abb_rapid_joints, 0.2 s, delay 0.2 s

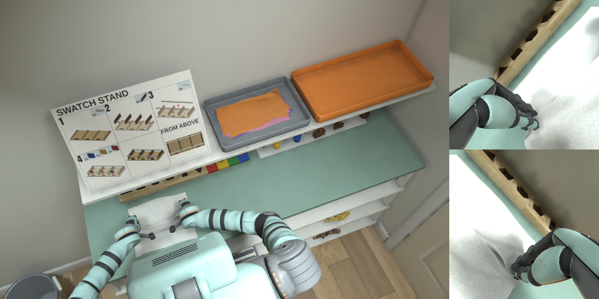R joints 37 15 -65 70 22 -70 94, 470 -39 29, 0 0 -100, 100 -2 0, 0, tips 9 38 104, 18 41 105, 3 46 106. L joints 26 29 -52 81 23 -61 75, 474 163 30, 1 1 -100, -100 3 -1, 0, tips 15 -35 106, 20 -45 106, 3 -40 105. Torso joints 393. Base. Camera -151 -38 1449, 51 -15 -85, -34 -94 -4
T_ROB_R: MoveAbsJ [37.0,14.8,-64.5,70.2,22.3,-70.5,94.2], vmax, fine, tool0;
T_ROB_R: g_MoveTo 0.0;
T_ROB_R: Set_thumb [9.3,37.6,103.9];
T_ROB_R: Set_index [18.0,41.3,105.3];
T_ROB_R: Set_middle [3.5,45.8,105.7];
T_ROB_L: MoveAbsJ [26.4,29.4,-52.0,80.5,23.1,-60.6,74.5], vmax, fine, tool0;
T_ROB_L: g_MoveTo 0.0;
T_ROB_L: Set_thumb [14.6,-34.7,105.9];
T_ROB_L: Set_index [20.3,-45.1,106.4];
T_ROB_L: Set_middle [3.5,-40.2,105.1];
Set_torso [392.7];
Set_base [0.0,0.0,0.0];

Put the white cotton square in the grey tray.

T_ROB_R: MoveAbsJ [36.9,15.0,-64.3,70.9,22.5,-71.0,94.1], vmax, fine, tool0;
T_ROB_R: Set_thumb [12.3,40.1,103.0];
T_ROB_R: Set_index [18.1,39.3,104.2];
T_ROB_R: Set_middle [3.6,45.4,104.8];
T_ROB_L: MoveAbsJ [26.4,29.6,-51.8,81.1,23.5,-61.0,74.5], vmax, fine, tool0;
T_ROB_L: Set_thumb [13.6,-51.7,100.1];
T_ROB_L: Set_index [16.8,-32.3,101.5];
T_ROB_L: Set_middle [3.4,-36.7,103.4];
Set_base [-0.1,0.2,0.0];
